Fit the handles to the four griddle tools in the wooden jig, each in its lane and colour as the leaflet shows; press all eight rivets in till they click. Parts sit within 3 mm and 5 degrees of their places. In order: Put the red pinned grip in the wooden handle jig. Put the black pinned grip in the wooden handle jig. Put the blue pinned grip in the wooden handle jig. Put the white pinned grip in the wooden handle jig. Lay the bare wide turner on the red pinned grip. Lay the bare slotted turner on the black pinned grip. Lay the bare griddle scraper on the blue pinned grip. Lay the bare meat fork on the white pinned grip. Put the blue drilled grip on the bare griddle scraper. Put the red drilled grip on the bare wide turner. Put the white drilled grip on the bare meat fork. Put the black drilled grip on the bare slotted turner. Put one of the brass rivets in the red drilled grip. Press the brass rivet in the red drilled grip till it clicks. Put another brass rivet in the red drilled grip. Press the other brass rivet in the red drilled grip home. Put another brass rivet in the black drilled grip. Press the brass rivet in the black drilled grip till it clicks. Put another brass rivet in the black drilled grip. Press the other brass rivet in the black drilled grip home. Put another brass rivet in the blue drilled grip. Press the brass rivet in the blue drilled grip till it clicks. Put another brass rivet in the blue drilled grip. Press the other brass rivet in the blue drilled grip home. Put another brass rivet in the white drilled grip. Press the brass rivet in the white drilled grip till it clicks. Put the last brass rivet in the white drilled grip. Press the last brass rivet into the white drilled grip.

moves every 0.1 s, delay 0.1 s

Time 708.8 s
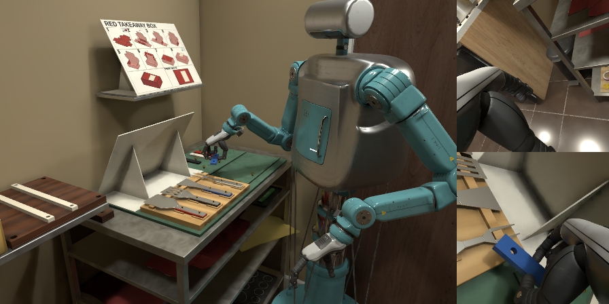C519 R486621575500600500400500503011t517528607i518564608m507545563e567606609 L559656440500600500597500526096t515512623i521394624m504394625e652589451

R502499472500481500500
R501499472499481500500
R501500472499481500500
R501500472500481500500
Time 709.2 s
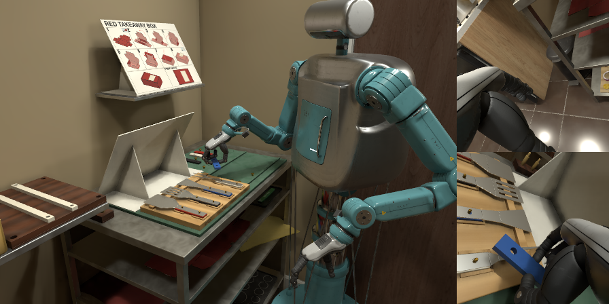C519 R487621563499600500403499475011t517528607i518564608m507545563e563605609 L558656440500600500597500526096t515512623i521394624m504394625e652589451

R502500472500481500500
R502500472499481500500
R501500472499481500500
R501500473500481500500
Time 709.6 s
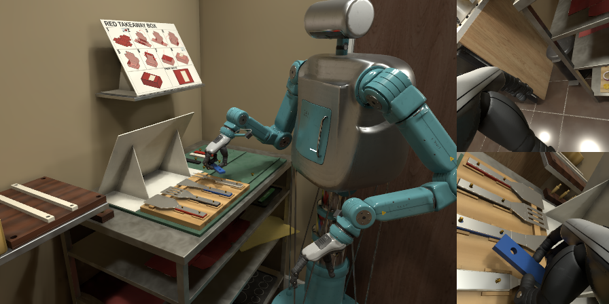C519 R488621552499600500412499452011t517528607i518564608m507545563e557604608 L558656440500600500597500526096t515512623i521394624m504394625e652589451

R501499473500481500500
R502500472499482500500
R502501472499482500500
R501503473500482500500
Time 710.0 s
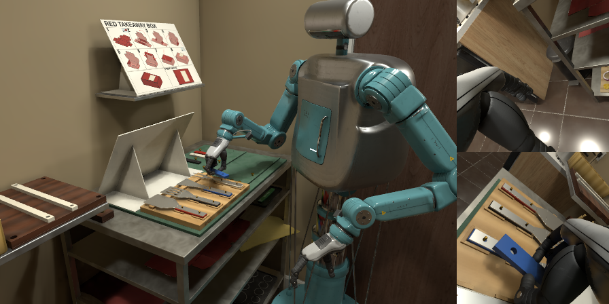C519 R489621539499600500432499427011t517528607i518564608m507545563e550602605 L558656440500600500597500526096t515512623i521394624m504394625e652589451

R501506473500484500500
R502510474500488500500
R502513478499492500500
R501509487499495500500
